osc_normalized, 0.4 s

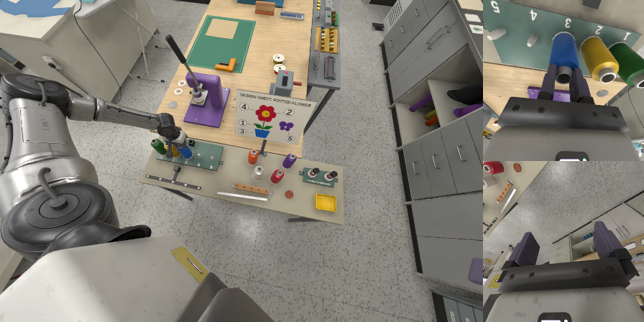R 384 -347 603, 0 0 -100, 0 -100 0, 94. L 300 516 157, 0 0 -100, -46 89 0, 26. Base. Head 39 69. Camera 203 35 894, 28 23 -93, 63 -77 0

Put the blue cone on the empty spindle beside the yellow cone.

[0.000, 0.000, 0.000, 0.000, 0.000, 0.000, -1.00, 0.001, 0.000, -0.072, 0.000, 0.000, 0.000, 0.55, 0.000, 0.000, 0.000, 0.000, 0.000]
